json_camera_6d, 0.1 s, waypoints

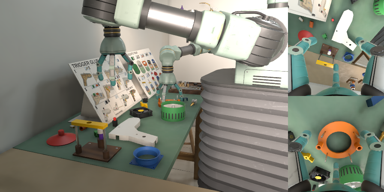R 125 21 1233, 3 96 28, 65 19 -74, 135, tips 0 -76 147, 65 38 146, -66 38 146. L -109 -66 862, 2 96 27, 85 -16 50, 109, tips 0 63 147, 54 -31 147, -54 -31 147. Base. Camera 385, -3 -96 -27
{"right": {"position": [0.125, 0.021, 1.233], "rotation": [0.764, -0.199, 0.614, 0.645, 0.194, -0.739], "gripper": 0.135, "thumb": [0.000, -0.076, 0.147], "index": [0.065, 0.038, 0.146], "middle": [-0.066, 0.038, 0.146]}, "left": {"position": [-0.109, -0.066, 0.862], "rotation": [-0.526, -0.215, 0.823, 0.850, -0.160, 0.502], "gripper": 0.109, "thumb": [0.000, 0.063, 0.147], "index": [0.054, -0.031, 0.147], "middle": [-0.054, -0.031, 0.147]}, "base": [0.000, 0.000, 0.000]}

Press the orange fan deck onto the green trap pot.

{"right": {"position": [0.125, 0.022, 1.236], "rotation": [0.756, -0.200, 0.623, 0.653, 0.187, -0.734], "gripper": 0.136, "thumb": [0.000, -0.076, 0.146], "index": [0.066, 0.038, 0.146], "middle": [-0.066, 0.038, 0.146]}, "left": {"position": [-0.109, -0.065, 0.863], "rotation": [-0.529, -0.218, 0.820, 0.848, -0.160, 0.505], "gripper": 0.109, "thumb": [0.000, 0.063, 0.146], "index": [0.055, -0.031, 0.147], "middle": [-0.055, -0.031, 0.147]}, "base": [0.000, 0.000, 0.000]}
